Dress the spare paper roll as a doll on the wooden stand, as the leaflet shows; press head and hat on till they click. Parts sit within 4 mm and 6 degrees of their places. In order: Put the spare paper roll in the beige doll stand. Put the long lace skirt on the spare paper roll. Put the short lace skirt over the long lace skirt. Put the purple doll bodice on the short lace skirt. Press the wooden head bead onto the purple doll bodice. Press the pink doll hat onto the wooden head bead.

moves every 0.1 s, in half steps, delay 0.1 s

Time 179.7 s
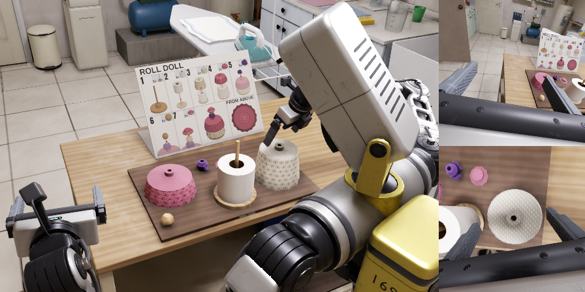C533 R548659511475592529576500566110e631623508 L434614389469518593595504531110e478671332

hold
R499502498500502500460
R498508501500502500460
R499518503500500500460
R497528504500500500484
R496536505
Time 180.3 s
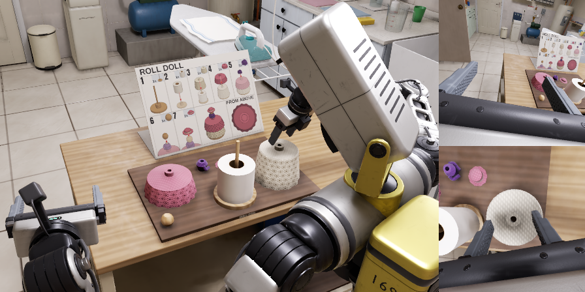C533 R548661511475592529576500565065e631624508 L434614389469518593595504531110e478671332

R496532505
R497522504
R499510503
hold
hold
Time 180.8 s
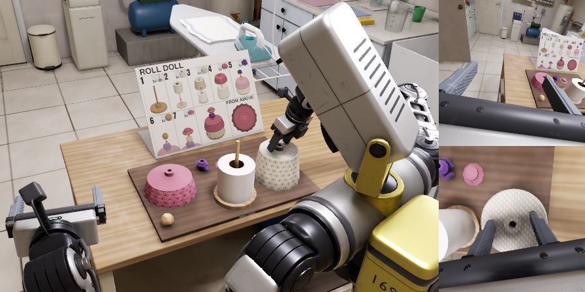C533 R547667512475592529576500565058e631626509 L434614389469518593595504531110e478671332

hold
R500500500500500500460
R500500500500500500460
R500500500500500500460
R500500500500500500474
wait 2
R500492500
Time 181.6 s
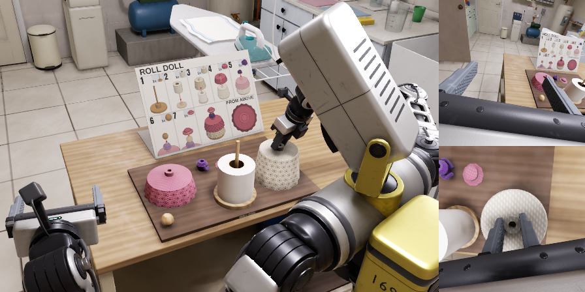C533 R547667512475592529576500565026e631626509 L434614389469518593595504531110e478671332

R500480500500498500500
R499456498500494500500
R497430499500492500500
R495410496500490500500
R492398493500488500500
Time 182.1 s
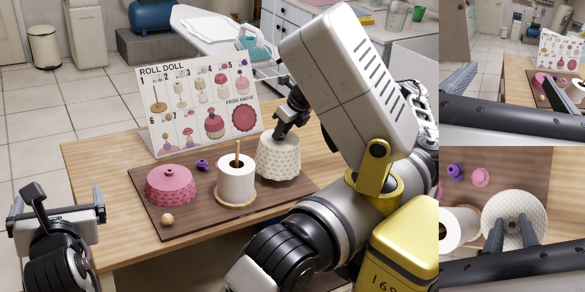C533 R547656512474592528573500568026e630623509 L434614389469518593595504531110e478671332

R488392490500486500500e475452500
R484390488500486500500
R477394483502486499500
R469398476500486500500
R457410466500488500500e450434488
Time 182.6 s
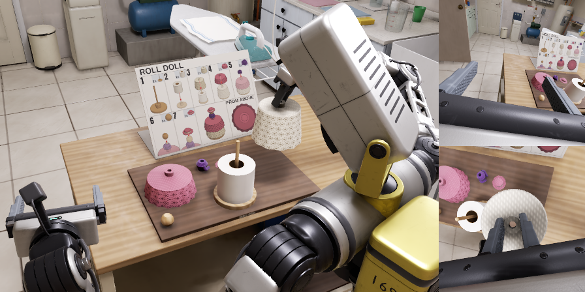C533 R541624508471593524563500578026e619608508 L434614389469518593595504531110e477671332

R445428457501488502500e447430481
R433452447501488502500e442436476
R421478440500488500500e431454477
R420504438500488500500e430476483
R427530444501488502500
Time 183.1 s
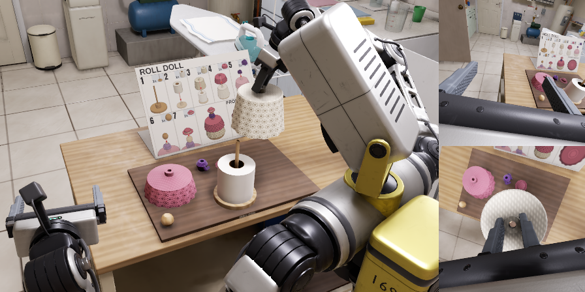C533 R525614495469593521555500584026e606595504 L434614389469518593595504531110e477671332

R445556457501488502500
R464580471500488500500
R481594485498490501500
R493594495
R500578500
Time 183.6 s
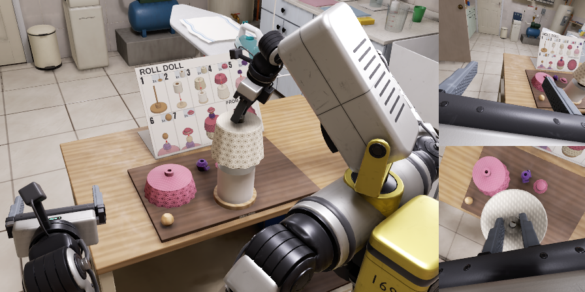C533 R514632487466592518546500589026e596600504 L434614389469518593595504531110e478671332

R502552499
R502530499
hold
hold
hold
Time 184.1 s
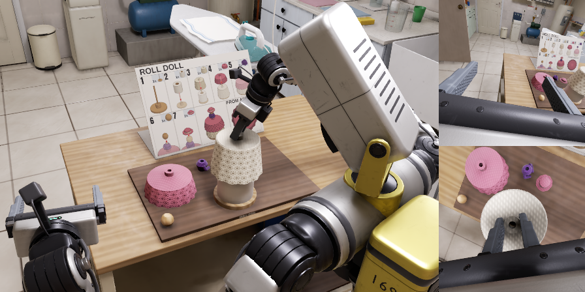C533 R514643487466592518546500589026e597607507 L434614389469518593595504531110e478671332

R500502500
R500508500
R500512500
R500516500
R500524500
R500534500
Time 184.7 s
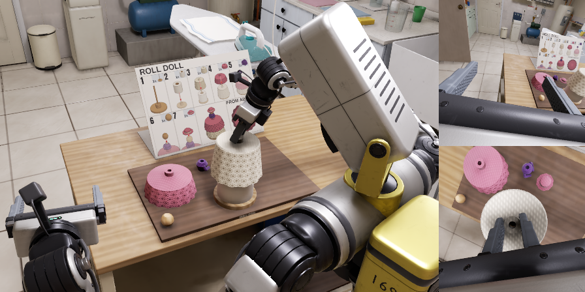C533 R514646487466592518546500589026e597608507 L434614389469518593595504531110e478671332

R500546500
R500554500
R500556500e502520504
R500552500
R501538502
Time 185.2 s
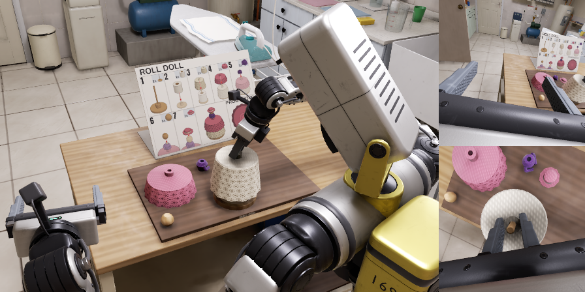C533 R514660486466592518546500589026e598614508 L434614389469518593595504531110e477671332

R501524502
R500512500
hold
hold
R500500500500500500532 L500500500500500500460
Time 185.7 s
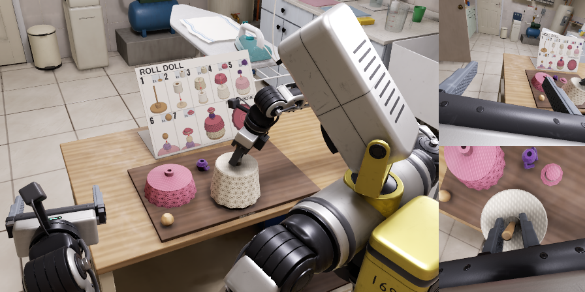C533 R514663487466592518546500589026e598616509 L434614389469518593595504531110e477671332

L500500500500500500460
L500500500500500500463
hold
hold
hold
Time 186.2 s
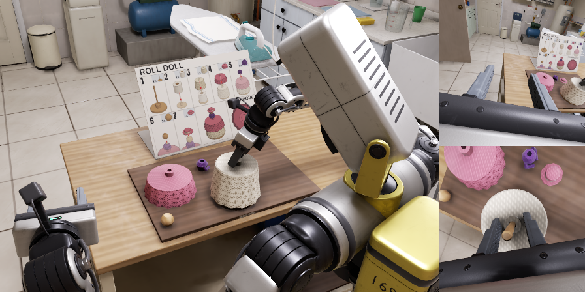C533 R514663487466592518546500589058e598616509 L434614389469518593595504531058e477671332

hold
hold
R502494499 L501504506
R505484497500504500500 L505508518496500497500
R512464493501508502500 L513518536491498496500
R524440490501512502500 L520530559486498494500
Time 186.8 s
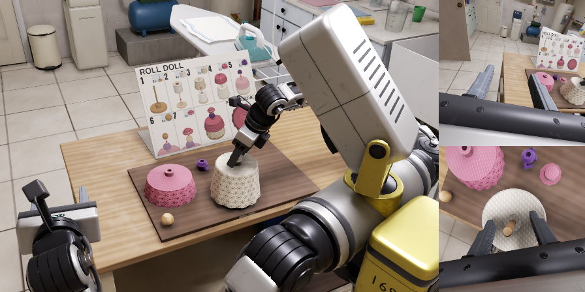C533 R515660486466592519548500587058e598614508 L435616393469522592595503531058e477671331

R531422490500516500500 L525538577482498491500
R534414491502518499500 L531544588479496491500
R529424496502518499500 L533546591477496492500
R523444506500514500500 L532546594476496490500
R517472516500510500500 L530544591479496491500
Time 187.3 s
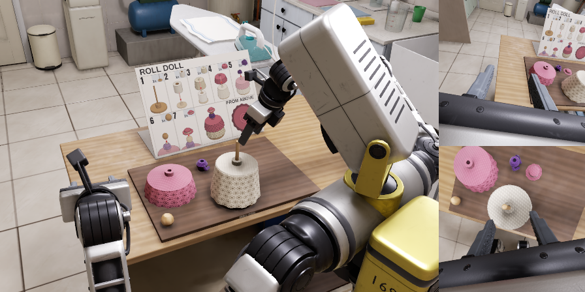C533 R523641484469592524560499580058e601605507 L442627414469540586594502533058e475666329

R516496521501508502500 L528540583482498491500
R517508523500506500500 L527534572485498492500
R517510520500506500500 L520524555487498493500
R522506516500506500500 L512518535491498496500e482422496
R524504512500506500500 L506514524494498497500e484470517
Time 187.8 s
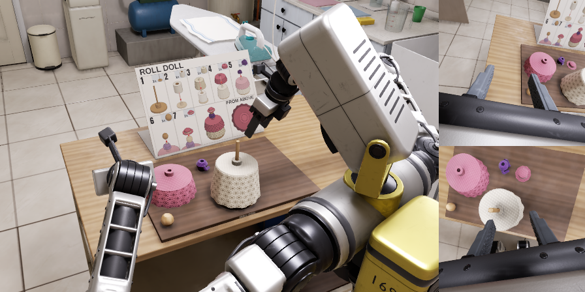C533 R527640490470592526565500576058e606605507 L449636433470555578594501535058e465640325

R524502512500504500500 L507512526495498496500e480506535
R524502515500504500500 L509512529494500497500e477526546
R525504514500506500500 L509514529495500498500
R532502517503508501500 L511516533492498498500
R559502525503512501500e560504498 L520528555486498494500
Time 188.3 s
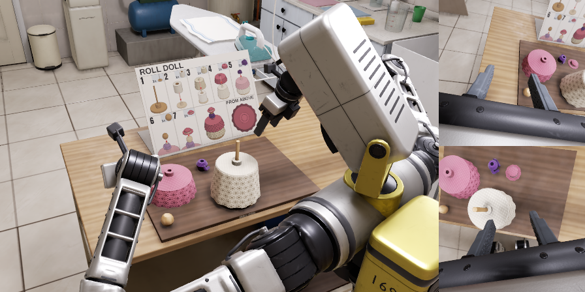C533 R535641494471591529570499572058e615607508 L452640441471561574593500537058e459643339

R586504538500518500500e589510493 L530538582479498491500
R599504542500522500500 L534544595479496491500
R598502541501522502500 L534544595477496492500
R593500534501520502500 L533544591477496492500
R581500529500516500500 L533544591479496491500
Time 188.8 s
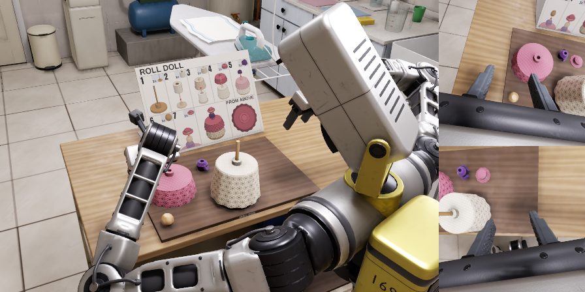C533 R558642503475591534581500559058e635610506 L459650462474575561592500539058e456650368

R557502522502512499500 L533546591478496489500
R533500512502508499500 L531548588478496489500
R514500506 L526550579479498491500
L521548566483498493500
R500500500 L512540544490498494500
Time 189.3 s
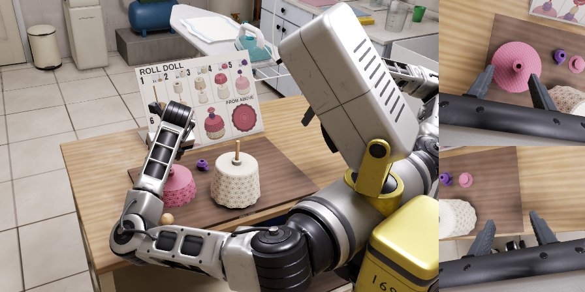C533 R569642507478590537585500553058e648615501 L468664487480589542591501542058e465648401

L505530522495498496500
L499516507
L498506501499500498500
hold
hold
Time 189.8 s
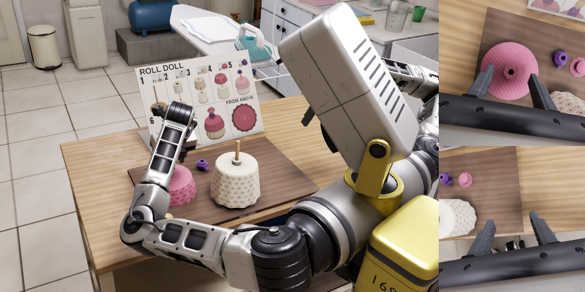C533 R569642507478590537585500553058e648615501 L469668490482590539591500542058e467649404

L499508503
L498518505
L498530508
L498536508
L497532506
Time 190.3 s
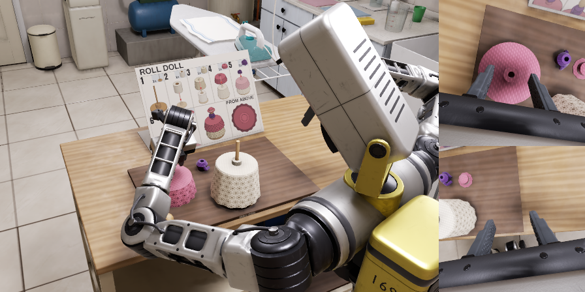C533 R569642507478590537585500553058e648615501 L468674491482590539591500542058e468651404

L498522505
L499512503
hold
hold
hold
L500498500500500500460
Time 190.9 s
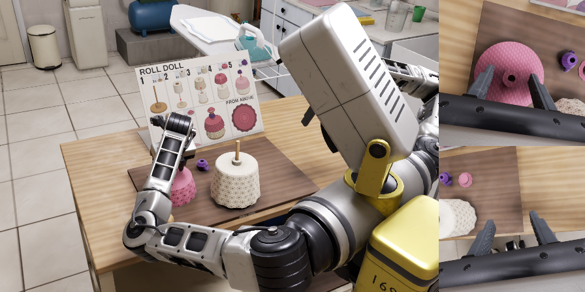C533 R569642507478590537585500553058e648615501 L468677492482590539591500542058e468652403

L500498500500500500460
L500500500500500500460
hold
L500494500
L500482500500502500500
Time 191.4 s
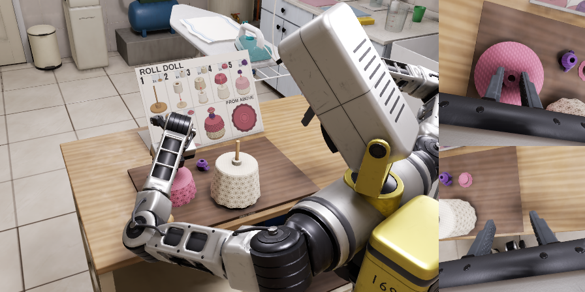C533 R569642507478590537585500553058e648615501 L468677492482590539591500542027e468652403

L500458500501504502500
L503434501500506500500
L506412499500510500500
L509400500500512500500
L513394500500510500500
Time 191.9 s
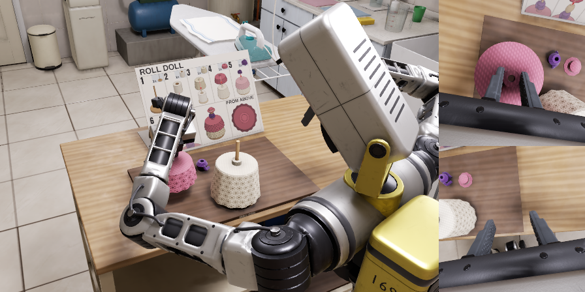C533 R569642507478590537585499553058e648615501 L469658492484590541593500536027e467642407

L520394499500510500500
L530396497500512500500e501426515
Re500500500 L538400496500512500500e500414509
L552410495500510500500e503412501
L569424493500510500500e508414502
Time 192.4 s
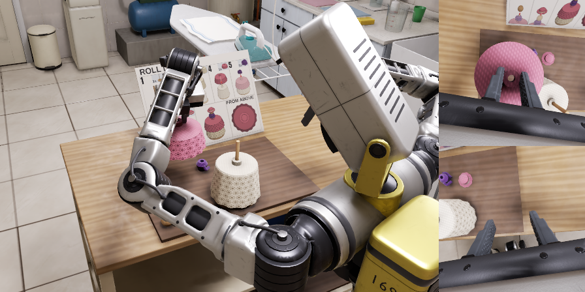C533 R569642507478590537585499553058e648615501 L476633491488590542596500527027e467626410

L584444492500512500500e512426501
L597468491499512498500e515454508
L604492492499512498500e518472513
L606506491500512500500e518478513
L595522491500510500500e517492516
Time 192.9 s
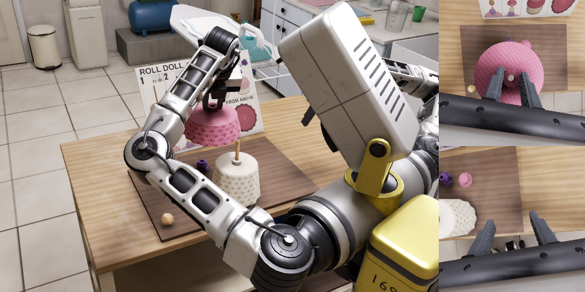C533 R569642507478590537585499553058e648615501 L504624488493590543599501516027e472609413

L573540493499508498500
L547558495499508498500
L522572499500506500500
L507568501500504500500
L502550499
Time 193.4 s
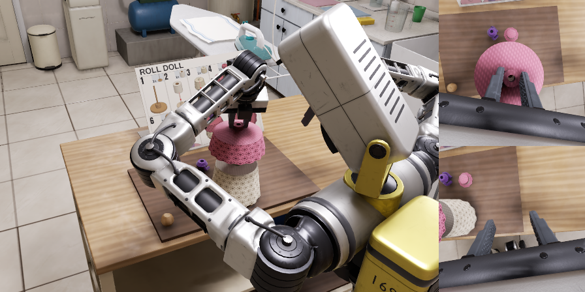C533 R569642507478590537585500553058e648615501 L515637487495590543600501510027e472614415

L499526498
L500510500
hold
L500500500
hold
L500502500
L501506502
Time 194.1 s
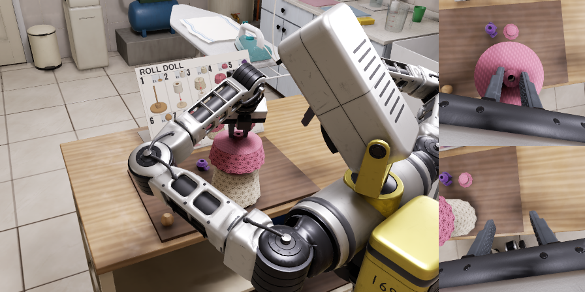C533 R569642507478590537585500553058e648615501 L515642487496590543600500510027e471618414

L501510502
L500514500
L500524500
L500538500
L500550500
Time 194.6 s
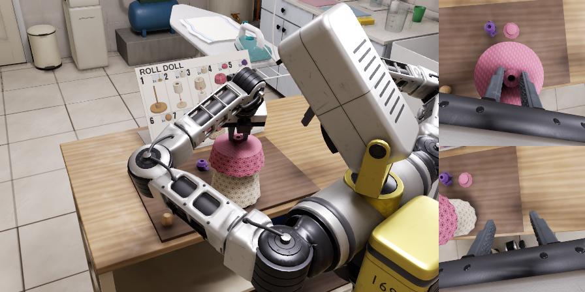C533 R569642507478590537585500553058e648615501 L516647487496590543600500509027e470621414

L500556500
L500550500
L500536500
L500518500
L500508500
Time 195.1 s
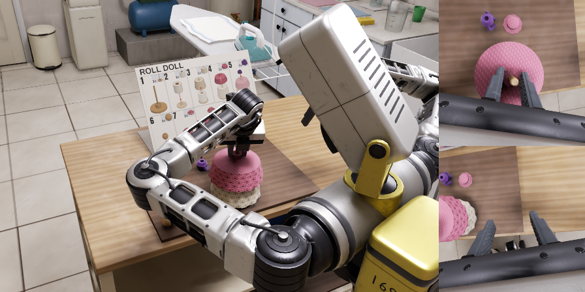C533 R569642507478590537585500553058e648615501 L516659488496590543600500510027e469627413

hold
hold
R500500500500500500524 L500500500500500500531
hold
hold
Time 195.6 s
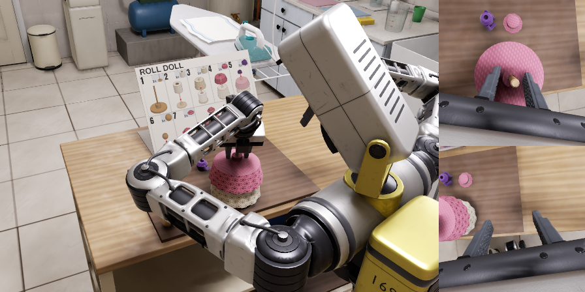C533 R569642507478590537585500553082e648615501 L516660488496590543600500510058e469627413

hold
R498500501 L499498498
R490502503500496500500 L499490494500498500500
R478506505500490500500 L501476488500494500500
R459508508500482500500 L500456479500490500500
R441510513500474500500 L499436469500486500500
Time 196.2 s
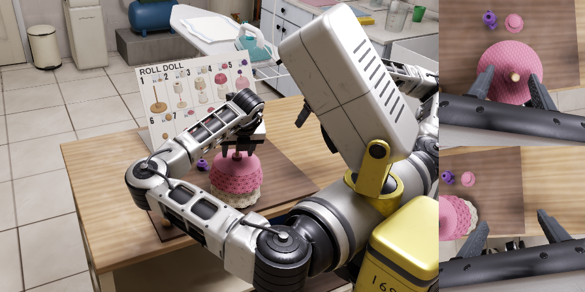C533 R565643507476590535582499557082e646615502 L516656486494590543599500513058e469626413

R427514516500468500500e460496519 L490428460500484500500
R420516515501464502500e455494517 L479432457500484500500
R418516516501464502500 L467454463499486498500
R418516516498464501500 L457480471499488498500
R418516516499464503500 L444498466500486500500
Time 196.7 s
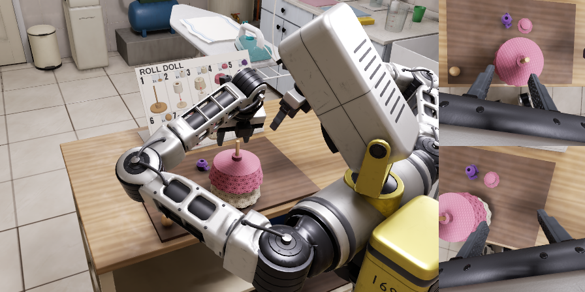C533 R545646512467590526561500579082e635614506 L510640476489590542597499526058e467617409

R418514516501464502500 L431508455498484501500
R418514516501462502500 L424508443498482501500
R418516516501462502500 L421506433499480498500
R420516515501464502500 L423504428500480500500e467490404
R420516515501464502500 L425504427498480501500e473490401
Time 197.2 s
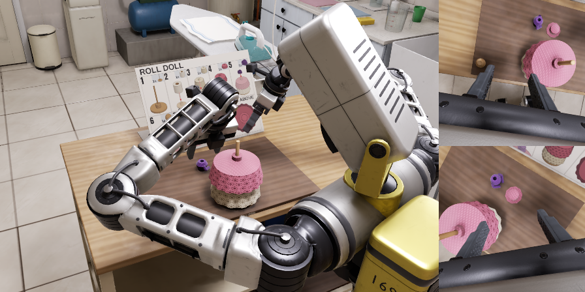C533 R521651517459590512528500596082e615617510 L489642459482590539590500543058e456619386

R422520514501464502500 L432500432498482501500e482500415
R425530513501464502500 L443502440497484499500e488506427
R430542510501464502500 L460500458499488498500
R438552506501464502500 L475500475500492500500
R446562501501464502500 L489500488
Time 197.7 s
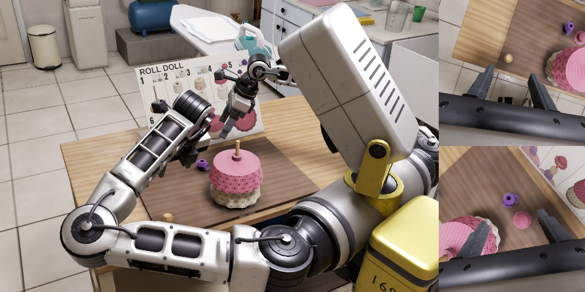C533 R502661520457590497494500600082e596622509 L476642446477590536584499554058e453619369

R457568500501464502500
R469568496501466502500 L500500500
R477562494500470500500
R486546494500478500500
R494528497500488500500
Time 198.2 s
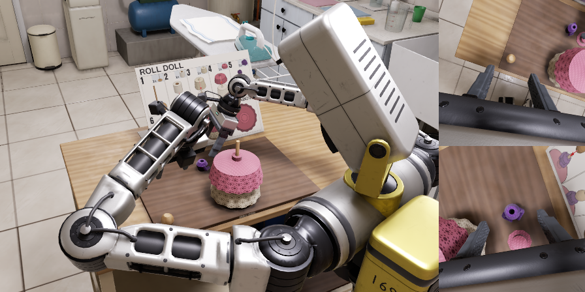C533 R494676519459590485467500594082e586630506 L475642445477590536584500555058e453619369

R497512499501494502500
hold
R500500500500500500500
hold
R500500500
R497508499
R496518497
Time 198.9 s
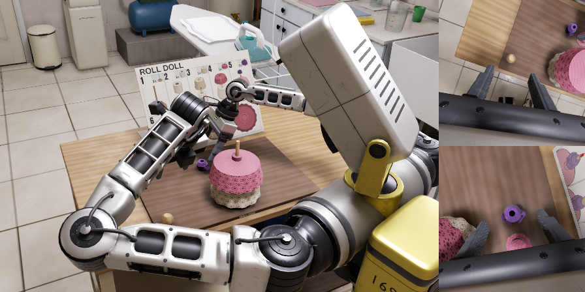C533 R493679519459590484463500593082e584632505 L475642445477590536584500555058e453619369

R494532497
R492540498
R492542498
R492540498
R492530498
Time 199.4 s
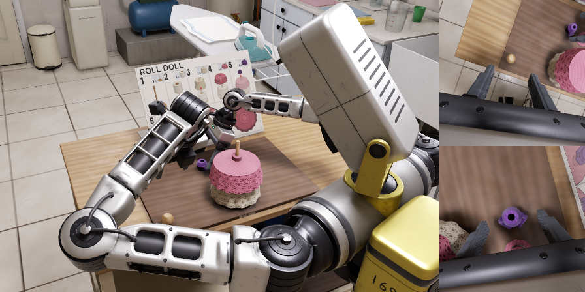C533 R492687518459590484463500593082e583636504 L475642445477590536584500555058e453619369

R495520498
R497508499
hold
hold
R500500500500500500460
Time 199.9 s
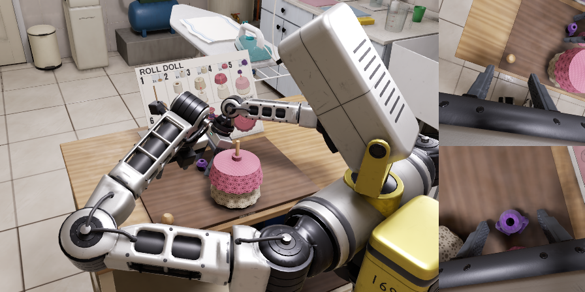C533 R490692517459590484463500593082e581638503 L475642445477590536584500554058e453619369

R500500500500500500460
R500500500500500500460
R500500500500500500490
R500496500500504500490
R500488500500508500490
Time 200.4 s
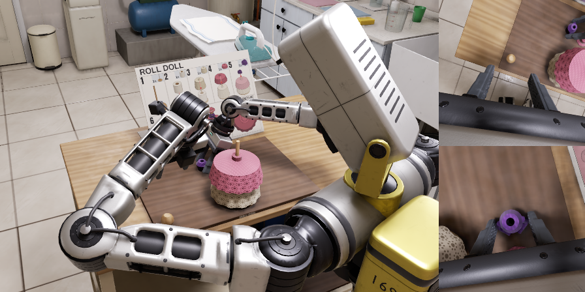C533 R490692517459590484464500593053e581638503 L475642445477590536584500555058e453619369

R501472502500514500500
R500454504500524500500
R501440502500530500500
R502432499500534500500
R504432498500538500500
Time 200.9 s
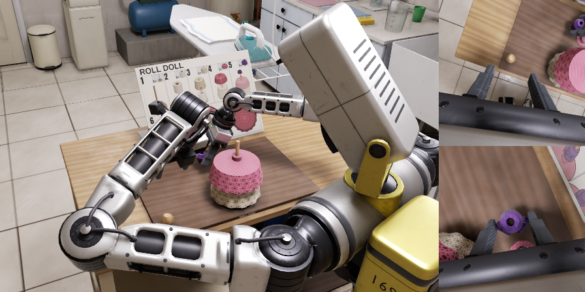C533 R490683518457590491480500598053e584633505 L475642445477590536584500554058e453619369

R506432494500538500500
R509432491500538500500
R511432487500538500500e513450502
R514434484499538498500
R517436480499538498500
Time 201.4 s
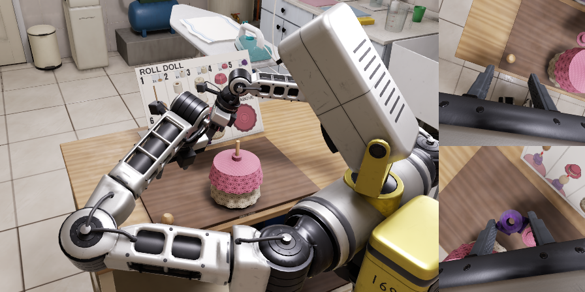C533 R492664516456590507515499599053e588622507 L475642445477590536584500554058e453619369

R520440474500538500500
R526444468500538500500
R530450463500538500500
R532458458498538501500
R533464455498538501500
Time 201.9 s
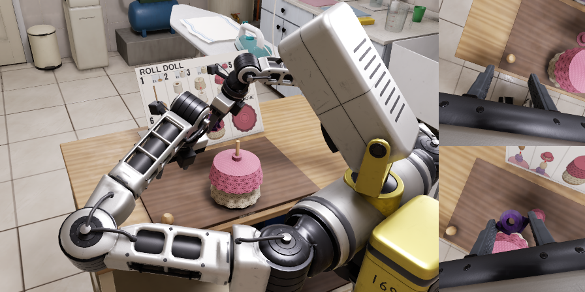C533 R499647507462589523551500586053e591609506 L475642445477590536584500554058e453619369

R536466452499538498500
R536470449499536498500
R538474448499536498500
R539480450500536500500
R536488453500534500500
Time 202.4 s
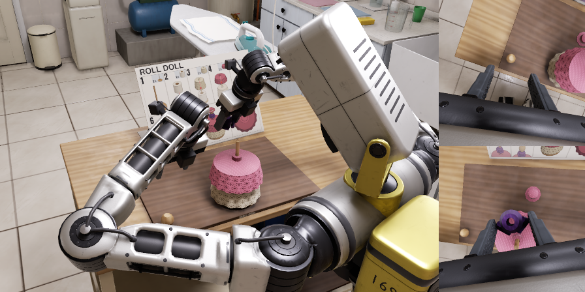C533 R508640495471590533575500566053e590602503 L475642445477590536584500555058e453619369

R528500463500528500500e491478487
R520510474499522498500
R514518484499516498500
R507520492498512501500
R503516496500508500500
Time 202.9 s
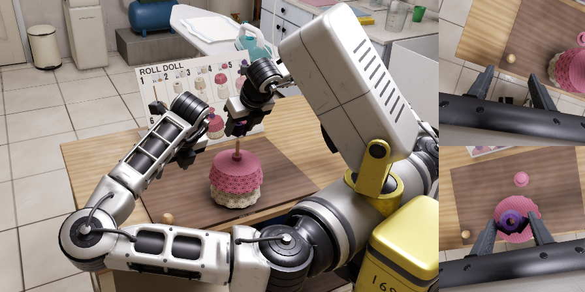C533 R515641486480590540589500545053e588598501 L475642445477590536584500555058e453619369

R500508500500504500500
hold
hold
hold
R500502500
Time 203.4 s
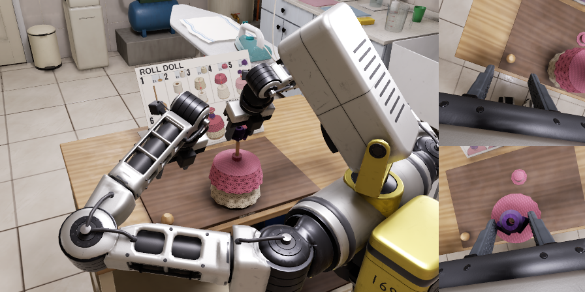C533 R515642486481590540590500543053e588598501 L475642445477590536584500554058e453619369

R500506500
R500512500
R500516500
R500522500
R500530500
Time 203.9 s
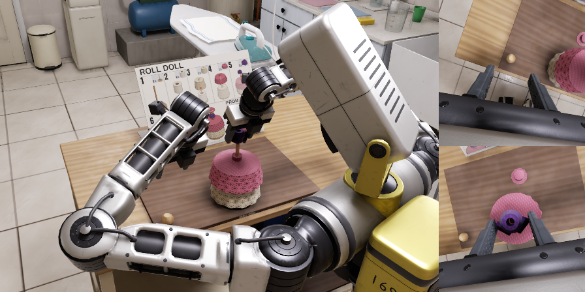C533 R515645486481590540590500543053e588599501 L475642445477590536584500554058e453619369

R500540500
R500546500
R500536500
R500524500
hold
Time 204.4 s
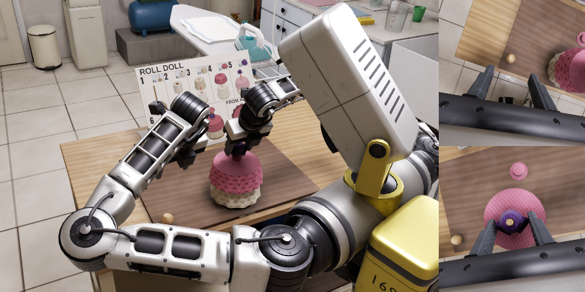C533 R515655486481590540590500543053e587604503 L475642445477590536584500555058e453619369

hold
hold
R500500500500500500529 L500500500500500500504
hold
hold
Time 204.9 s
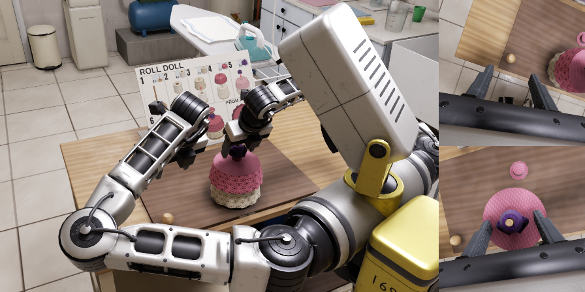C533 R515656486481590540590500543082e587605503 L475642445477590536584500555062e453619369

hold
R503494496 L499506503
R504484491 L498518505
R511466487500498500500 L494540510499500498500
R521446484499496498500 L491566516
R538442491499496498500 L489588522497502499500
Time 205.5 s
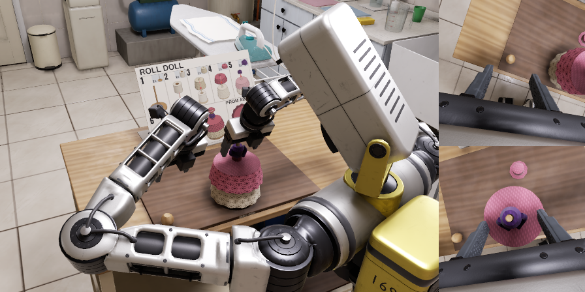C533 R517650484481590540590500543082e588601502 L474648447478591535584499555062e452623369

R556450507 L489600526497502499500
R571468528500496500500 L487600527
R582486545499494498500 L488594524499500498500
R589498552497496499500e611518518 L491576518
R591502556497496499500e617524511 L495552512498502501500
